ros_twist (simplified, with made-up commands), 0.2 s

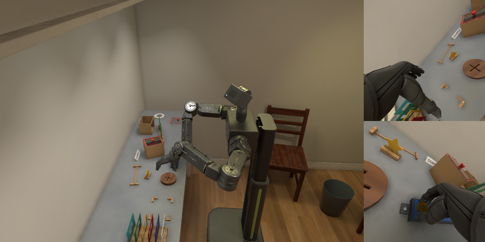R 486 -33 895, 0 1 -100, 90 -43 0, 20, tips 11 24 104, 20 56 106, 5 57 105, -8 36 47, -18 35 43. L 482 292 1128, 0 0 -100, -98 20 0, 81, tips 13 10 103, 18 -89 104, 3 -90 105, -11 -90 102, -24 -88 86. Base. Camera 278 1374 2079, 9 -86 -50, -100 -9 -2

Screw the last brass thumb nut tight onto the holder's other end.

right_twist: {linear: {x: 0.004, y: -0.001, z: 0.000}, angular: {x: 0.00, y: 0.00, z: -0.70}}
right_gripper: {position: 0.005}
right_thumb: {thumb_x: 0.003, thumb_y: -0.005, thumb_z: 0.004}
right_index: {index_x: 0.000, index_y: 0.000, index_z: 0.000}
right_middle: {middle_x: 0.000, middle_y: 0.000, middle_z: 0.000}
right_ring: {ring_x: 0.000, ring_y: 0.000, ring_z: 0.000}
right_little: {little_x: 0.000, little_y: 0.000, little_z: 0.000}
left_twist: {linear: {x: 0.000, y: 0.000, z: 0.000}, angular: {x: 0.00, y: 0.00, z: 0.00}}
left_gripper: {position: 0.081}
left_thumb: {thumb_x: 0.000, thumb_y: 0.000, thumb_z: 0.000}
left_index: {index_x: 0.000, index_y: 0.000, index_z: 0.000}
left_middle: {middle_x: 0.000, middle_y: 0.000, middle_z: 0.000}
left_ring: {ring_x: 0.000, ring_y: 0.000, ring_z: 0.000}
left_little: {little_x: 0.000, little_y: 0.000, little_z: 0.000}
cmd_vel: {linear: {x: 0.000, y: 0.000}, angular: {z: 0.00}}
